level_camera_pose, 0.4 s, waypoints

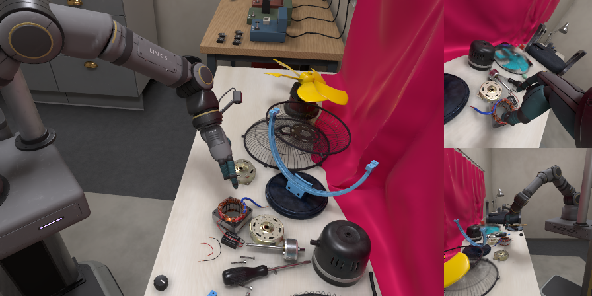R 24 509 542, 30 96 1, 13 -3 -99, 35, tips 13 7 105, 13 72 106, 5 37 62. Camera 642, 0 63 78, 100 0 0
R506627385530596501513497401035t500500500i500500500m500500500

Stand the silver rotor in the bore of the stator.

R530647357542591496490500400035m500500499
